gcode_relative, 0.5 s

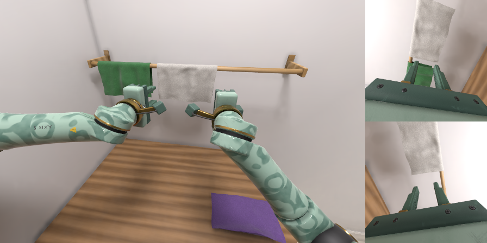R 617 -58 471, 100 3 -7, 7 0 100, 38. L 627 158 474, 99 -15 -6, -6 0 -100, 38. Base. Head 6 32. Camera 158 9 667, 85 9 -52, 10 -99 0

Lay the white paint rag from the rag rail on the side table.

T1 G91 G1 X84.5 Y18.4 Z45.4 A-0.6 B-2.9 C-0.4 S38.1
T2 G91 G1 X84.3 Y-5.0 Z45.7 A-0.4 B-2.8 C-0.6 S38.0
